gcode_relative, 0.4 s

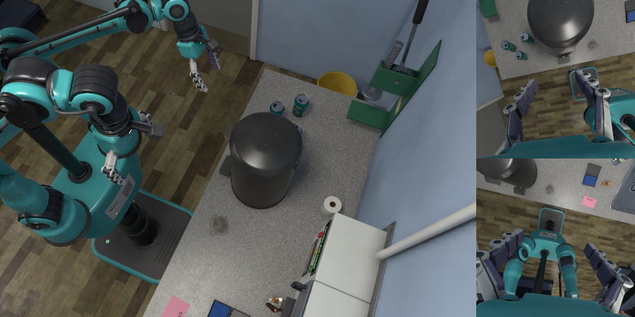R 364 -15 684, 0 0 -100, 0 -100 0, 116. L 360 361 543, 29 0 -96, 0 -100 0, 79. Camera 713 -241 1399, -17 40 -90, 92 39 0

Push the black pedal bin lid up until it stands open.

T1 G91 G1 X0.4 Y0.0 Z-0.1
T2 G91 G1 X2.0 Y-21.8 Z-77.3 A0.1 B-15.3 C0.0 S55.3
